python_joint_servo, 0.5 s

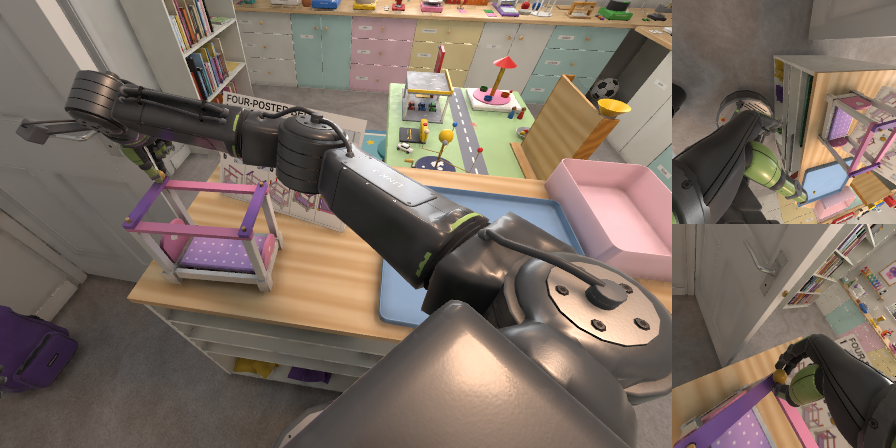R joints 85 2 -73 51 44 -80 58, 681 -24 235, 1 -1 -100, 98 -20 1, 17, tips 15 31 125, 24 63 125, 7 63 126, -10 41 60, -22 41 54. L joints -48 110 32 98 148 -61 81, 431 267 246, -7 -98 -18, -15 -17 98, 96, tips 15 12 123, 21 -106 124, 4 -106 125, -13 -107 122, -28 -104 102. Torso joints 447. Base. Head -37 49. Camera 86 -44 612, 52 -40 -76, -61 -80 0
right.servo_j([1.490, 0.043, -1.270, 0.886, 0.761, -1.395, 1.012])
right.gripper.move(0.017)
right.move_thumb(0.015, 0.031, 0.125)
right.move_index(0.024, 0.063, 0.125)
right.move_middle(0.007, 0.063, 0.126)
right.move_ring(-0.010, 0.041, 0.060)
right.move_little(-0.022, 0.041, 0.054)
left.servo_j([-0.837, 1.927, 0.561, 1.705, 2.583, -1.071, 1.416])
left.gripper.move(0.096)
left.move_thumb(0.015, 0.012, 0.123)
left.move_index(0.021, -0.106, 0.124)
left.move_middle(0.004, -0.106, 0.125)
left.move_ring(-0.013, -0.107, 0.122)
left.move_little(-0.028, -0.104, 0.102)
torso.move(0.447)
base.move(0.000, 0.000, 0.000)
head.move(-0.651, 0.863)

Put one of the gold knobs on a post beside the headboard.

right.servo_j([1.490, 0.039, -1.270, 0.877, 0.761, -1.392, 1.009])
right.gripper.move(0.023)
right.move_thumb(0.015, 0.027, 0.125)
right.move_index(0.024, 0.067, 0.125)
right.move_middle(0.007, 0.067, 0.125)
